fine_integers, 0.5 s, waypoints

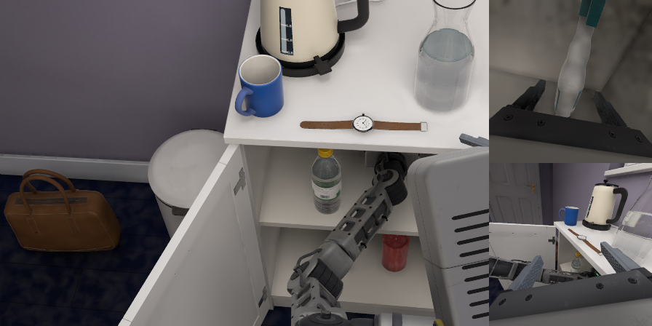R 368 37 427, 46 88 -14, 86 -40 33, 110. L 717 131 102, 97 -1 -26, -1 -100 0, 91. Camera -414 151 1503, 58 17 -80, 15 -98 -11
36802,3720,42736,-15648,-13463,-16724,11000,71728,13149,10165,24848,-133,19141,9146

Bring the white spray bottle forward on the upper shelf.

36798,3716,42750,-15634,-13465,-16725,11000,77063,13059,9845,24856,-121,19117,9146
